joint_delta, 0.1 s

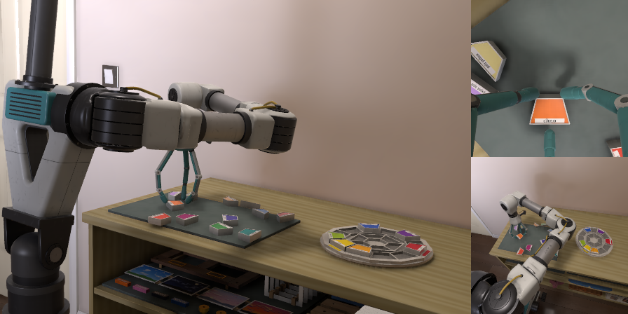R joints 91 24 -81 95 -96 97 42, 509 13 38, 0 0 -100, -88 -48 0, 48, tips 0 -22 199, 19 11 200, -41 24 199. Torso joints 257. Base. Camera -776 -1072 494, 80 56 -19, 58 -81 4

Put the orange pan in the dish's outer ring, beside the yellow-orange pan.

R493502496501493493499499t500500500i500500500m500500500 B500500500
